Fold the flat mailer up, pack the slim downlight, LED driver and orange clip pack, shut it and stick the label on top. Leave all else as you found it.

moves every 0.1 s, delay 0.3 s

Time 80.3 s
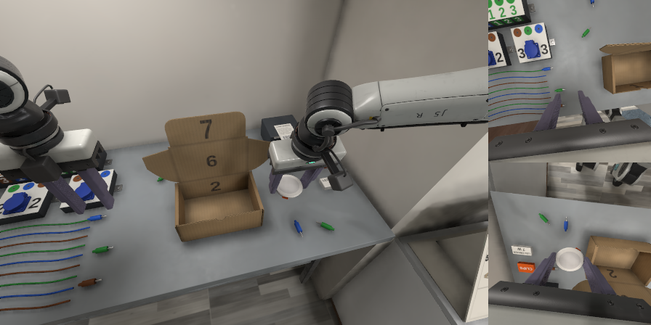C546 R523607334495597525402500480068e594520293 L423598313500600500598500521043e370539260

R450503504
R469520503
R489538503
R500548504
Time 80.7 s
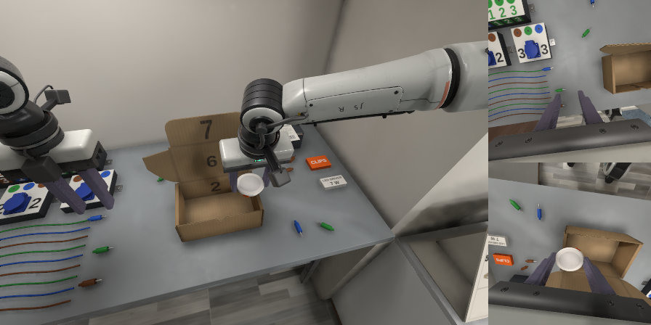C546 R503607335495597524402500479068e573521301 L423598313500600500598500521043e370539260

R501547504
R500535502
R500522500500500500511
R501510500
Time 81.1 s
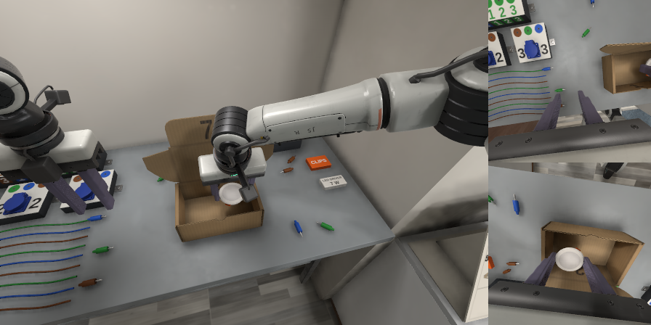C546 R491621337495597525402500479068e563530303 L423598313500600500598500521043e370539260

R501503500
hold
hold
hold
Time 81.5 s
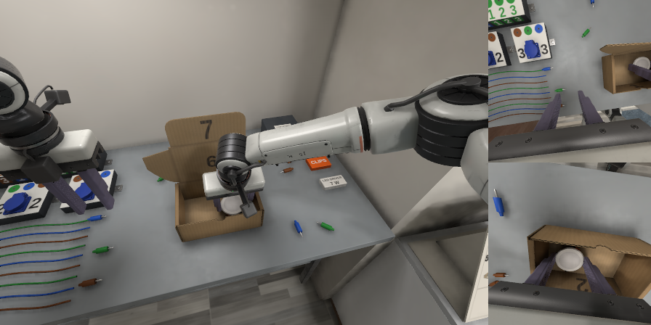C546 R491632337495597525402500479074e561537303 L423598313500600500598500521043e370539260

hold
hold
hold
R500500499
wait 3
R501486499
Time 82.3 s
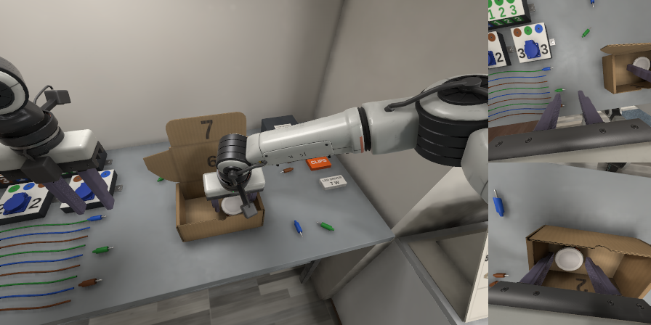C546 R491632337495597525402500479079e562537303 L423598313500600500598500521043e370539260

R501471497
R501463495
R501462494
R501461494
R505464496500500500494
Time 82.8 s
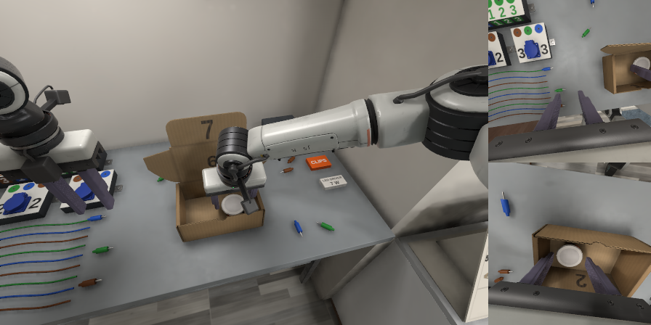C546 R492626336495597525402500479079e563533303 L423598313500600500598500521043e370539260

R526478503
R548492511e543491491
R558499514e547495488
R559500514499501500494
